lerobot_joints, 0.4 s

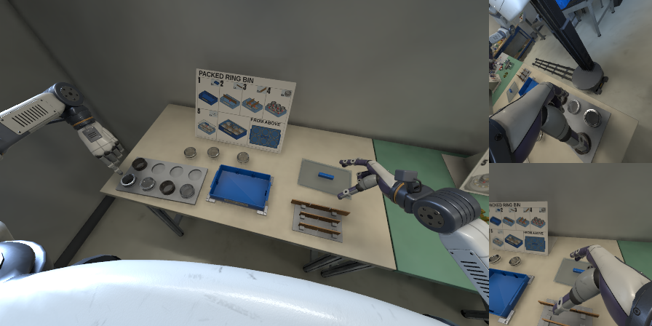R joints -14 54 2 131 50 -48 58, 451 -236 191, 16 63 -76, 98 -20 4, 96, tips 15 -12 123, 23 106 124, 6 106 125, -10 40 66, -21 39 60. L joints 60 72 -70 68 110 -101 -131, 425 525 149, 4 6 -100, 58 81 7, 71, tips 15 12 123, 15 -104 124, 6 -44 75, -10 -40 66, -22 -39 60. Torso joints 830. Base. Head 9 54. Camera 122 11 672, 58 9 -81, 16 -99 0
{"right_j1.pos": -14.3, "right_j2.pos": 53.9, "right_j3.pos": 2.0, "right_j4.pos": 131.0, "right_j5.pos": 50.0, "right_j6.pos": -48.2, "right_j7.pos": 57.6, "right_grip.pos": 100, "right_thumb_x.pos": 15.1, "right_thumb_y.pos": -12.3, "right_thumb_z.pos": 123.0, "right_index_x.pos": 23.2, "right_index_y.pos": 105.6, "right_index_z.pos": 124.3, "right_middle_x.pos": 5.9, "right_middle_y.pos": 106.2, "right_middle_z.pos": 125.3, "right_ring_x.pos": -10.0, "right_ring_y.pos": 39.9, "right_ring_z.pos": 66.1, "right_little_x.pos": -21.4, "right_little_y.pos": 38.9, "right_little_z.pos": 59.6, "left_j1.pos": 60.1, "left_j2.pos": 72.0, "left_j3.pos": -70.1, "left_j4.pos": 68.0, "left_j5.pos": 109.8, "left_j6.pos": -100.6, "left_j7.pos": -130.9, "left_grip.pos": 74, "left_thumb_x.pos": 15.1, "left_thumb_y.pos": 12.3, "left_thumb_z.pos": 123.0, "left_index_x.pos": 15.3, "left_index_y.pos": -103.6, "left_index_z.pos": 124.4, "left_middle_x.pos": 6.0, "left_middle_y.pos": -43.9, "left_middle_z.pos": 74.8, "left_ring_x.pos": -9.7, "left_ring_y.pos": -40.2, "left_ring_z.pos": 65.9, "left_little_x.pos": -21.5, "left_little_y.pos": -38.6, "left_little_z.pos": 59.7, "t1.pos": 830.2, "forward.pos": 0.0, "left.pos": 0.0, "turn_left.pos": 0.0, "pan.pos": 9.0, "tilt.pos": 54.4}

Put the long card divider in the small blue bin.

{"right_j1.pos": -11.8, "right_j2.pos": 59.9, "right_j3.pos": -8.1, "right_j4.pos": 131.3, "right_j5.pos": 45.0, "right_j6.pos": -47.6, "right_j7.pos": 59.3, "right_grip.pos": 100, "right_thumb_x.pos": 14.9, "right_thumb_y.pos": -11.9, "right_thumb_z.pos": 123.1, "right_index_x.pos": 22.6, "right_index_y.pos": 105.6, "right_index_z.pos": 124.3, "right_middle_x.pos": 5.4, "right_middle_y.pos": 106.2, "right_middle_z.pos": 125.3, "right_ring_x.pos": -10.2, "right_ring_y.pos": 40.0, "right_ring_z.pos": 66.4, "right_little_x.pos": -20.8, "right_little_y.pos": 38.9, "right_little_z.pos": 59.9, "left_j1.pos": 60.0, "left_j2.pos": 71.9, "left_j3.pos": -70.1, "left_j4.pos": 68.0, "left_j5.pos": 109.8, "left_j6.pos": -100.5, "left_j7.pos": -131.0, "left_grip.pos": 74, "left_thumb_x.pos": 15.0, "left_thumb_y.pos": 12.0, "left_thumb_z.pos": 123.1, "left_index_x.pos": 15.2, "left_index_y.pos": -105.7, "left_index_z.pos": 124.2, "left_middle_x.pos": 6.0, "left_middle_y.pos": -43.9, "left_middle_z.pos": 74.7, "left_ring_x.pos": -9.8, "left_ring_y.pos": -40.2, "left_ring_z.pos": 65.7, "left_little_x.pos": -21.4, "left_little_y.pos": -38.6, "left_little_z.pos": 59.6, "t1.pos": 831.0, "forward.pos": 0.0, "left.pos": -0.2, "turn_left.pos": 0.0, "pan.pos": 9.0, "tilt.pos": 54.3}
